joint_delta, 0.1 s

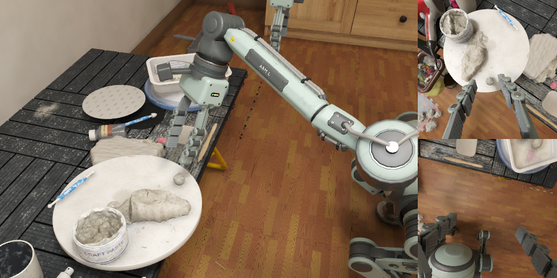R joints 81 33 -77 93 83 -98 58, 573 -113 532, 0 0 -100, 0 -100 0, 116. L joints 57 25 -48 76 29 -101 77, 705 245 467, 27 30 -91, 74 -68 -1, 48. Torso joints 17. Camera 475 809 972, 23 -75 -63, -96 -28 -1

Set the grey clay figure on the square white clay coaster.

L497502501503499504501500
